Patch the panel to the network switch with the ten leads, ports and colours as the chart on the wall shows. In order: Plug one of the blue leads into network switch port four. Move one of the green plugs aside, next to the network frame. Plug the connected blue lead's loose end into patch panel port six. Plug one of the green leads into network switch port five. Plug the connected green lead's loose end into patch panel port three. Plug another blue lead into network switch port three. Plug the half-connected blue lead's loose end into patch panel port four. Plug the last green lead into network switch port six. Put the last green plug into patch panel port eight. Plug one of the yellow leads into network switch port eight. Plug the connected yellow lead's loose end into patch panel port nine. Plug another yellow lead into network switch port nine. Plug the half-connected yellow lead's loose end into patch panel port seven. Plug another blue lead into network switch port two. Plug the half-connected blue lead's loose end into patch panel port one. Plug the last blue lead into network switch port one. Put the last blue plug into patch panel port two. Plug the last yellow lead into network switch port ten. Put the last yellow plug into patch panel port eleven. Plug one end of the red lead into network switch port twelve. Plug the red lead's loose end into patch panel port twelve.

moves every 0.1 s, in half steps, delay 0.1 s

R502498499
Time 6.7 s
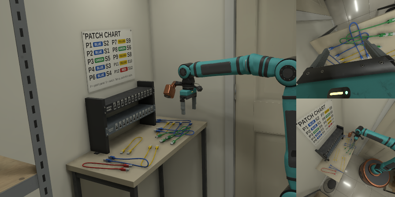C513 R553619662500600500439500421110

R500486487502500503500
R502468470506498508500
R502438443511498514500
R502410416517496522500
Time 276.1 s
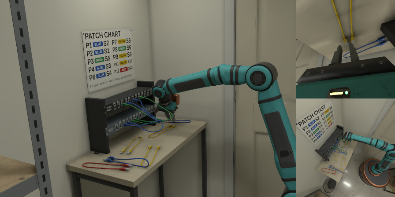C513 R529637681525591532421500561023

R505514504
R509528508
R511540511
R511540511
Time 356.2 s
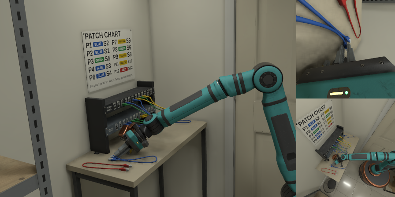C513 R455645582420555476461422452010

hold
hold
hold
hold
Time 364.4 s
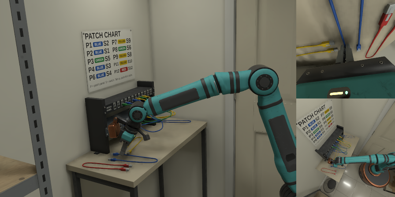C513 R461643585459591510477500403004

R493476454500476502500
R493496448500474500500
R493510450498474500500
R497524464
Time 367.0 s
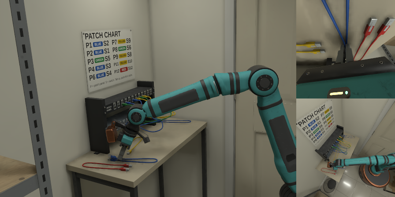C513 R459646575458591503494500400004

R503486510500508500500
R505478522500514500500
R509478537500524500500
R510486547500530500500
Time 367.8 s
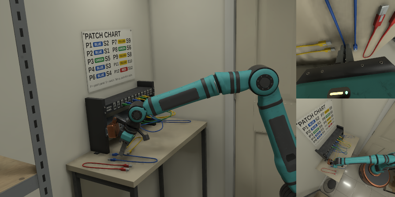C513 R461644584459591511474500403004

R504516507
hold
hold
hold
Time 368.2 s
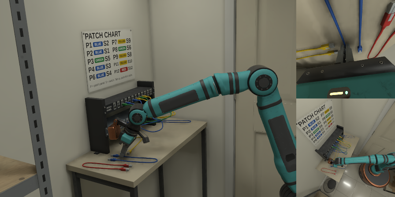C513 R461647585460591512472500404004

hold
R502498501501500502510
R502496501
R502480501502500506500
R499462502503500512509
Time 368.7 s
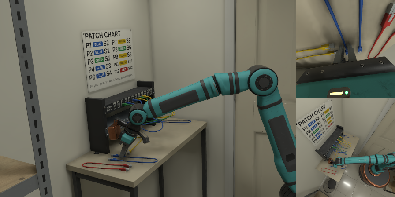C513 R461647585459591512472500404014

R494452502507498525500
R487452504512498540500
R483458505515498550500
R483462505516498556500
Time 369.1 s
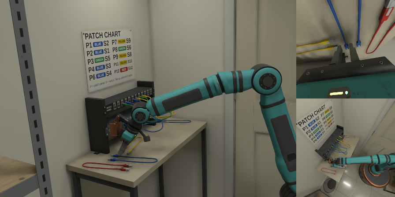C513 R460641586447583516472500404023

R485468504515498550500
R490474501512498540500
R494482500506498527500
hold
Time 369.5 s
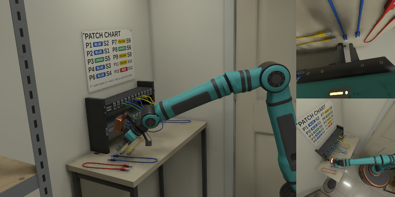C513 R457637587428566521473501404023

hold
hold
hold
hold
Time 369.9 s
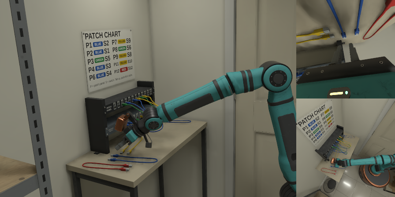C513 R456636587425563521473500404023

R494520502500502500500
R487544504501504498500
R481558505
R483554507
R491536505
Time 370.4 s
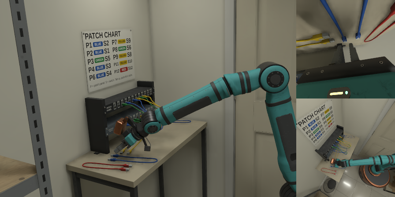C513 R454643587426564522472501404023

hold
hold
hold
hold
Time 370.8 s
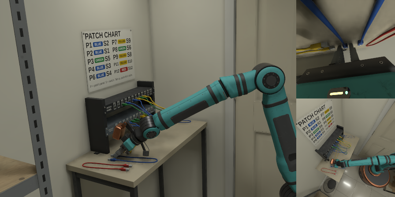C513 R453646588426563522472501404023

R500496500498500501477
hold
hold
hold
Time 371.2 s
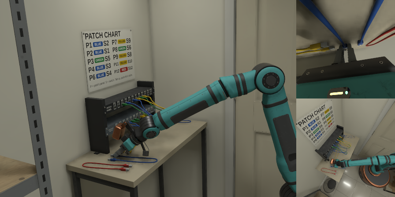C513 R453646588426564522471500404013

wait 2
R504474501
R504448501501500502500
R504414501501502502500
R502390499
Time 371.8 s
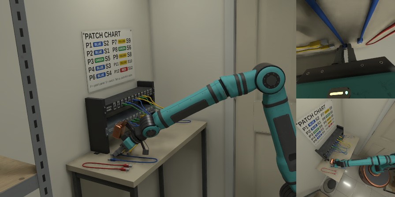C513 R453642588426563522471500404013

R500366500500506500500
R500348500500508500500
R502334499500508500500
R503328501501510502500
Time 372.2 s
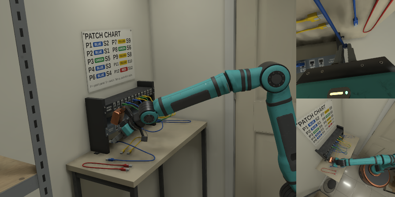C513 R453622588426563524469500405013

R501326502501510502500
R501324502501512502500
R501324504500512500500
R501322504500512500500
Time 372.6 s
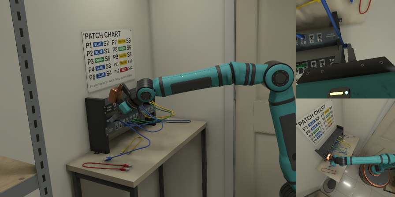C513 R452595588428563528463500407013

R502324504500514500500
R501326502501514502500
R501332502501514502500
R502344504501512502500
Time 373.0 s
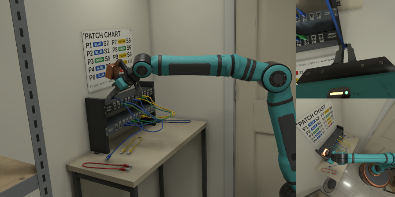C513 R452568588430563534457500410013

R503372510501514502500
R503406514501516502500
R503440514501514502500
hold
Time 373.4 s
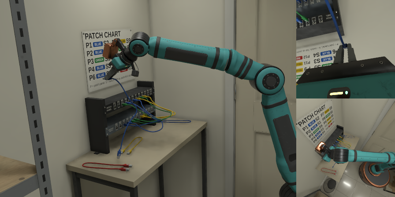C513 R452549590432563539450500413013

hold
hold
hold
hold
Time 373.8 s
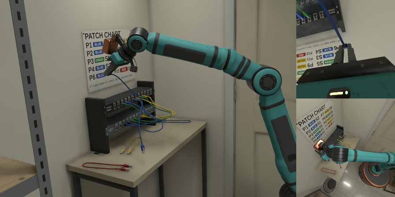C513 R452547590433562541448500415013

hold
hold
hold
hold
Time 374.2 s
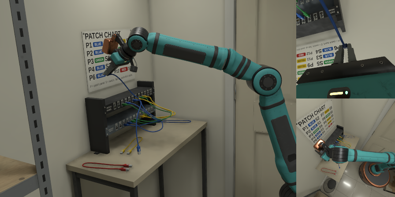C513 R452547590433562541448500415013

hold
hold
hold
hold
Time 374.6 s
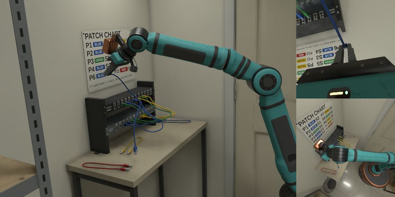C513 R452547590433562541448500415013

hold
hold
hold
hold
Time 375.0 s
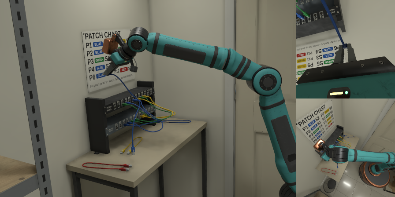C513 R452547590433562541448500415013

hold
hold
hold
hold
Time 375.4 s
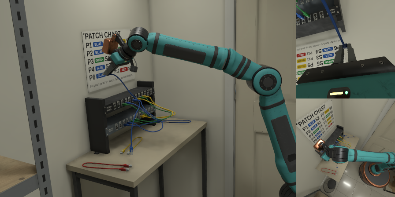C513 R452547590433562541448500415013

hold
hold
E501500
E512500
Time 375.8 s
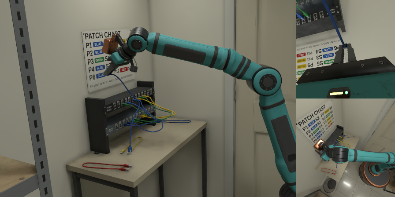C513 R452547590433562541448500415013

E532500
E549500
E547500
hold
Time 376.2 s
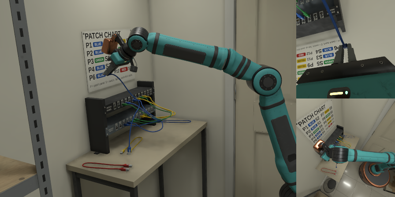C513 R452547590433562541448500415013

hold
hold
hold
hold
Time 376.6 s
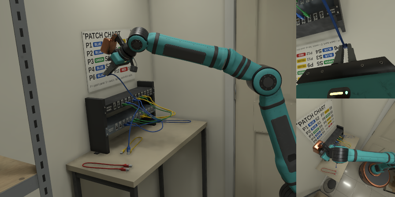C513 R452547590433562541448500415013

hold
hold
R504500500
R504522500499500498500
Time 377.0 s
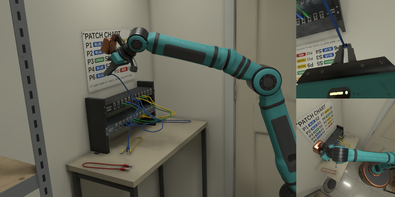C513 R452547590433562541448500415013

R504546500
R508576503
R514598507
R528612516499500498500
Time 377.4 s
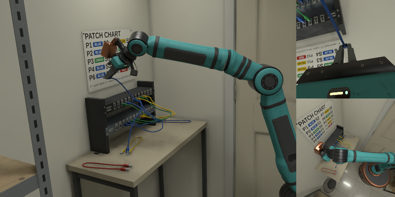C513 R452555591434563541448500415013

R541620526
R550622533
R549628534
R541634531
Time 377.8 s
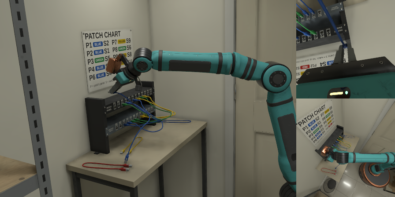C513 R458574595434563541448500415013

R528640527
R518646523
R511648521
R510646524
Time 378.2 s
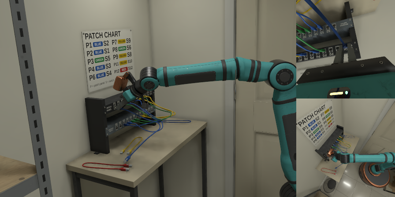C513 R461596599434563541448500415013

R512638534
R525608557
R536574578
R532538584
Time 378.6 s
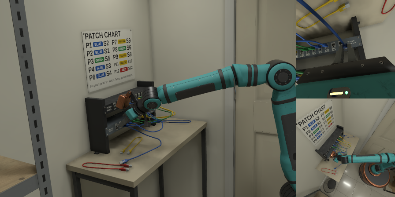C513 R463617605434564541448501415013

R521516578
R507504553
hold
hold
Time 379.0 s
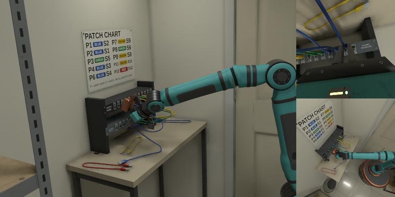C513 R466621616434564540448500415013

hold
hold
hold
R501498502
R497498503
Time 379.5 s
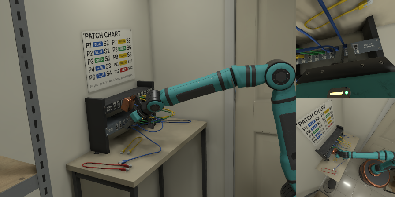C513 R466621617434564541448501415013

R494498507
R490496508
R489496509
R489496509
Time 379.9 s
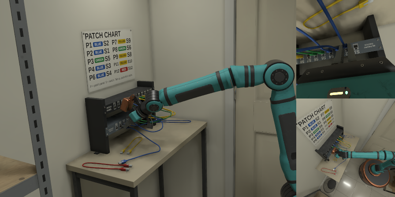C513 R464621618435564541448501415013

R490498508
R490496508
R490496506
hold
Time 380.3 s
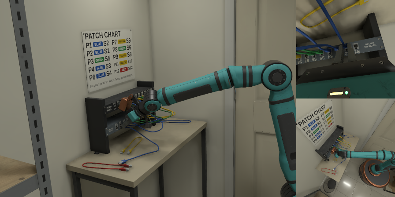C513 R463620619435564540448500415013

hold
hold
R501498502
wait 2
R496498506
R490498508
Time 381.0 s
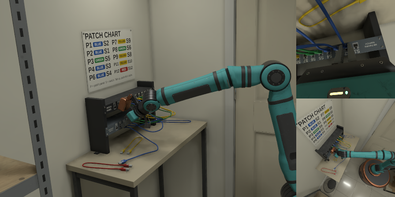C513 R462620619435564541448501415013

R485498511
R485498511
R485498511
hold
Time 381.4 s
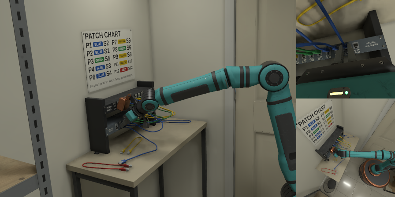C513 R461620620435564541448501415013

R497498503
R503498501
R506498500
R507498497
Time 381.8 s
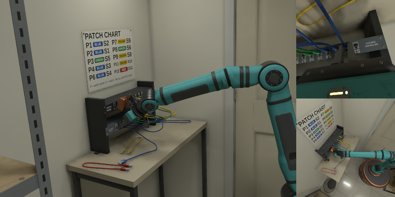C513 R461620620435564541448501415013

hold
hold
R508498499500500500500
hold
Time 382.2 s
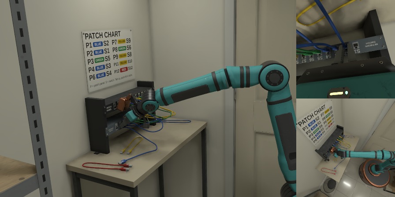C513 R461621620434563541448501415013

hold
hold
R501496502
R495496504
R494496507
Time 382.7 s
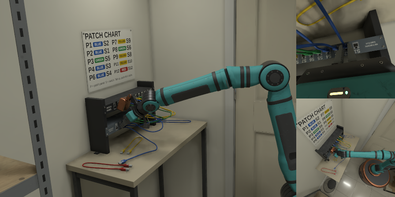C513 R461621620434563541448501415013

hold
R497498503
R501498502
hold
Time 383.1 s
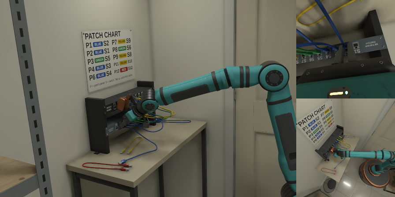C513 R461620620435564541448501415013

hold
hold
R503496501500500500500
hold
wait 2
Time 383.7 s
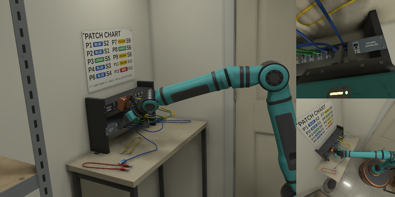C513 R461620620435564541448501415013

R503496501
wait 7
R503496501500500500510
R503494501501500502500
R509478496
R514458486
R505446455
R494442416501498502500
R484452379500488500500
